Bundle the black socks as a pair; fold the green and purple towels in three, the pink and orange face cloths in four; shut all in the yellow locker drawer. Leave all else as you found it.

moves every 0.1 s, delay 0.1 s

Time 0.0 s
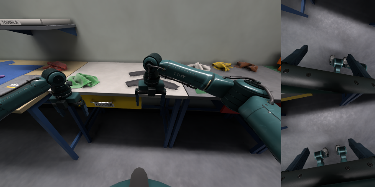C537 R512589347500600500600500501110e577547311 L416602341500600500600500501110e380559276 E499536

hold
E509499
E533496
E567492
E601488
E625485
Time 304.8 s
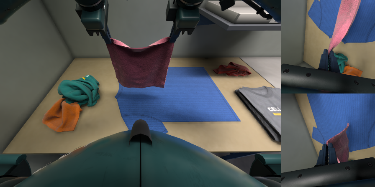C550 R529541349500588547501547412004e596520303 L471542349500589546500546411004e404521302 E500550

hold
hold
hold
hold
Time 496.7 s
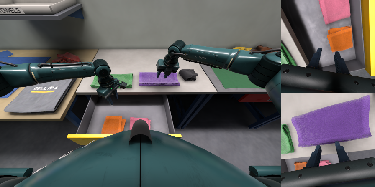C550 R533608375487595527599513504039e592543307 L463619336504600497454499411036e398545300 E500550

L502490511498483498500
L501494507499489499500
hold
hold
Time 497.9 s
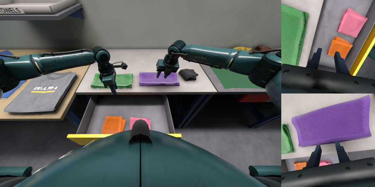C550 R533608375487595527599513504039e592543307 L465611348511599495513494401036e402544303 E500550

L502500513500481498500e503498502
L502499514501481498500e502502501
L502499514502481498500e502502501
L502500514502481497500
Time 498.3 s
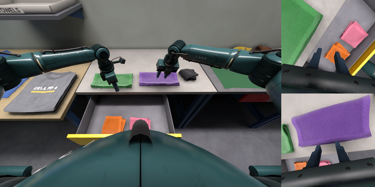C550 R533608375487595527599513504039e592543307 L466610353514599499540493409036e403543303 E500550

L502500514502481497500
L502500515501481497500
L502500515501481498500
L502500515502481498500
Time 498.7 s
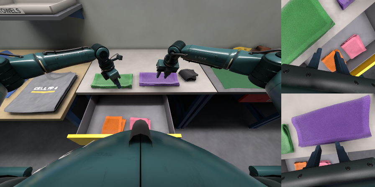C550 R533608375487595527599513504039e592544307 L466610359518598505563493423036e404545304 E500550

L501500515502481498500
L501499516502481497500
L501499516502482497500
L501500516502481497500e505498503
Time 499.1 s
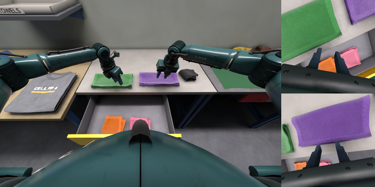C550 R533608375487595527599513504039e592544307 L467610366518598513582492443036e406546305 E500550

L501500516501481498500
L501499516501481498500
L501500516502482497500
L501500516502481497500
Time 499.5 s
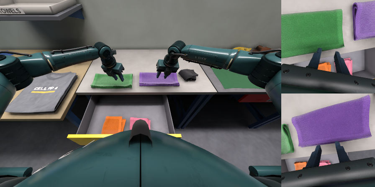C550 R533608375487595527599513504039e592544307 L467610372517597519594490467036e408545306 E500550

L500500517502481498500
L501499516502482498500
L500500510501488498500
hold
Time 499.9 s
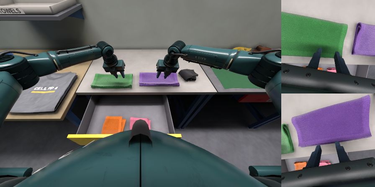C550 R533608375487595527599513504039e592544307 L468610379514595526599487492036e412546308 E500550

L500500500
hold
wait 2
B500501500
B500505500
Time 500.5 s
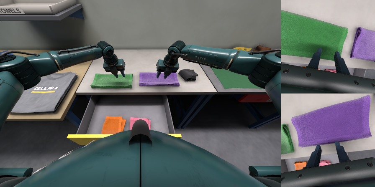C550 R533608375487595527599513504039e592544307 L468610380514595527599486497036e412546308 E500550

B500511500
B501517500
B501522500
R499500500 B501527500
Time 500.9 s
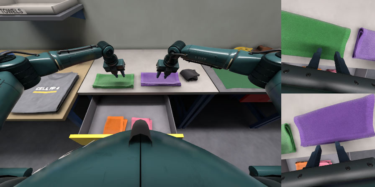C550 R533608375486595527599513504039e592544307 L468610380514595527599486496036e412546308 E500550

B500531501
B501534501
B501536500
B501538500
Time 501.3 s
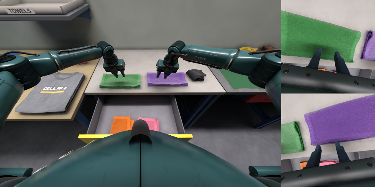C550 R533608375486595527599513504039e592544307 L468610380514595527599486496036e412546308 E500550

B501538500
B501537501
B501536500
B501533500
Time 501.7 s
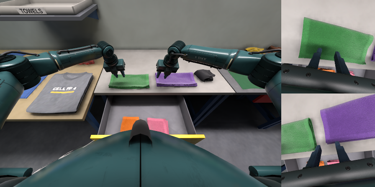C550 R533608375487595527599513504039e592544307 L468610380514595527599486496036e412546308 E500550

B501530500
B501526501
B501521500
B500516500
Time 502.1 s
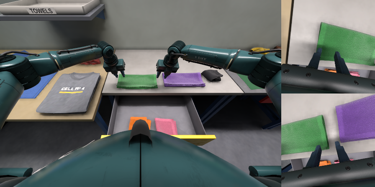C550 R533608375487595527599513504039e592544307 L468610380514595527599486496036e412546308 E500550

B500510500
B500505500
hold
hold
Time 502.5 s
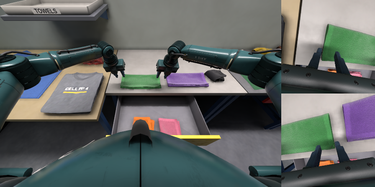C550 R533608375487595527599513504039e592544307 L468610380514595527599486496036e412546308 E500550

hold
hold
R499507509 L501505505
R499514518500500501500 L502510510
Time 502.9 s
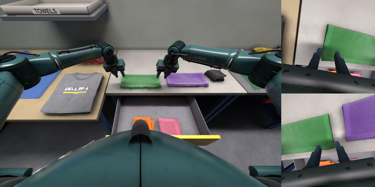C550 R533608375487595527599513504039e592544307 L468610380514595527599486496036e412546308 E500550

R498518521 L502513512500501499500
R498516519500500501500 L501513510
R498514514 L501512507
R499514510500500501500 L501512505
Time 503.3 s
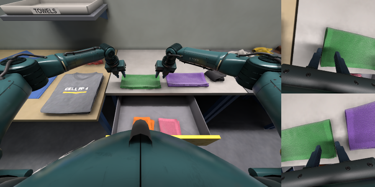C551 R532614382485595527599514504039e586548309 L468615384515595527599485496036e416549309 E500550

R500514506 L501512503
R500513502 L500511502
R500512500 L500511501
R500511500 L500511500
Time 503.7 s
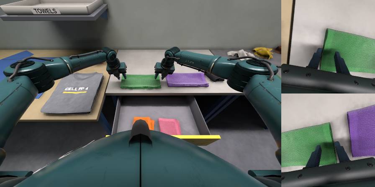C550 R532620385485595527599515504039e582551310 L469620385515595527599485496036e419552310 E500550

R500511500 L500511500
R500510500 L500509500
L500506500
hold
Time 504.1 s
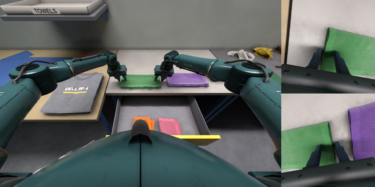C550 R532624385485595527599515504039e581553310 L469624385515595527599485495036e420554310 E500550

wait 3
L500500500
hold
hold
R501500500
hold
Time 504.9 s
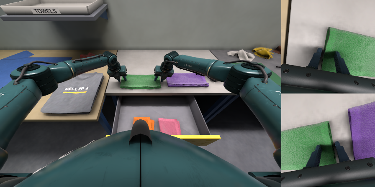C550 R532625385485595527599515504039e581554310 L469625385515595527599485496036e420555310 E500550

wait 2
L500501500
R499502501 L501502500
R499504501 L501503501
R499504501 L501504501
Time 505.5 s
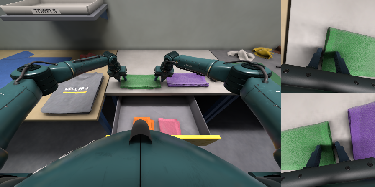C550 R532625386485595527599515504039e581554310 L469625385515595527599485495036e420555310 E500550

R500504501 L500504501
R499504501 L500504501
R499505501 L501504501
R499505501
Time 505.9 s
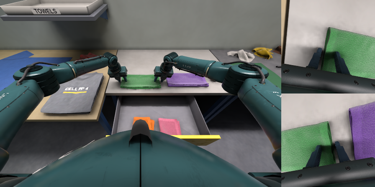C550 R531626386485595527599515504039e580555310 L469626386515595527599485496036e421556310 E500550

L500503501
L500503501
hold
L500503500500500500500
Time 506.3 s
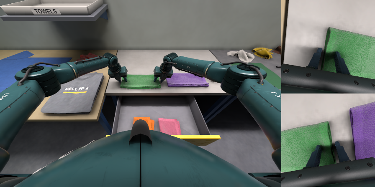C550 R531627386484595527599515504039e579555311 L469627386515595527599485495036e421556310 E500550

hold
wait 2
L500504501
R500504500
hold
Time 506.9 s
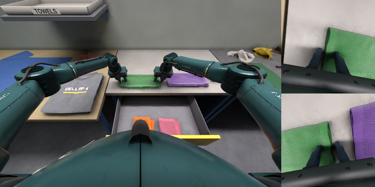C550 R531627386484595527599515504039e579555311 L469627386516595527599485495036e421556310 E500550

R500505501 L500504500
hold
L501505501
hold
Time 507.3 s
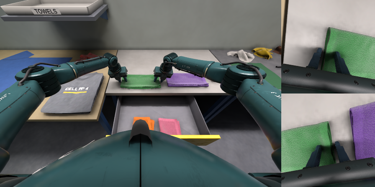C550 R531627387484595527599515504039e579555311 L469627387516595528599485495036e422556310 E500550

hold
L500505500
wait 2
R499504500 L501505500
R497504500500500500492 L503504500500500500495
R496504500 L505504500
R495504500500500500486 L505505500499500501492
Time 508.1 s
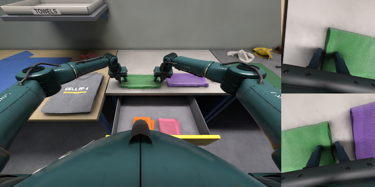C550 R531627387484595527599515504038e579555311 L470627387516595528599485495032e422556310 E500550

R497504500500500499500 L505504500
R497504500500500499492 L503504500499500501492
R496504500 L504505500500500500500
R498505501499500499491 L503505500500500500491
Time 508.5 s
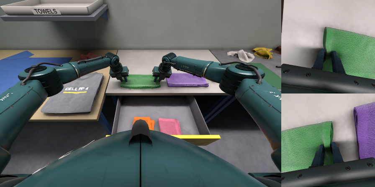C550 R528627386484595528599516504017e578555311 L472627387516595527599485495018e423556311 E500550

R498505500499500499491 L503505499500500500491
R500505500499500499494 L500505499499500501495
R500505500500500499494 L500506499499500501495
R501505500500500499495
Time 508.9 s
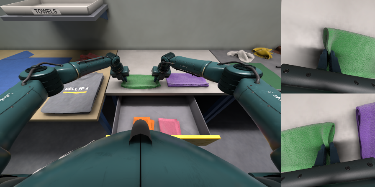C550 R528626387484595527599516504010e577555311 L473626387516595528599484495007e424556311 E500550

R501505500500500499495
R501506500499500500495
hold
hold
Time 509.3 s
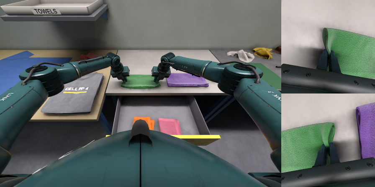C550 R528626387484595528599516504010e577555311 L473626387516595528599485495007e424556311 E500550

R500501500 L500501499499500500500
R499496500500499501500 L501497499499500499500
R499492500 L501493499499500498500
R499489500500499502500 L501490499499500498500
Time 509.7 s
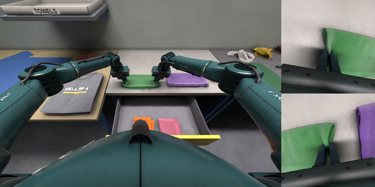C550 R527626386483595527599516504010e578555311 L473626386517595527599484495006e423556310 E500550

R499487500 L501488499499501498500
R498488500500499502500 L502488500500501498500
R498488500500499502500 L502488500500501498500
R499489499500499502500 L502488499500500498500
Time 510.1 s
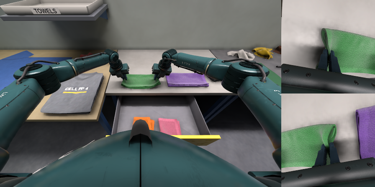C550 R527621386481594527598518506010e579553311 L473621386520594526598481494006e422555310 E500550

R499488499500500502500 L501488499500500498500
R499488499500500502500 L501489499500500498500
R499488499500500502500 L501488499500501498500
R499488498500499502500 L501488498500501498500
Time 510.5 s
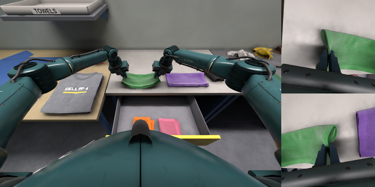C550 R526616386478594527598521506010e581551310 L474616386522594526597478494006e420553310 E500550

R498489498500499502500 L501488498500500498500
R499489498 L501490498500500498500
R499494499499500501500 L500494499
hold
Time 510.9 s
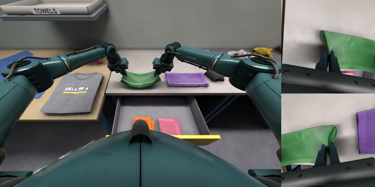C550 R526612385476593527597523507010e583549310 L475612385525593526597476493006e418551309 E500550

R500500500
L501500500
hold
hold
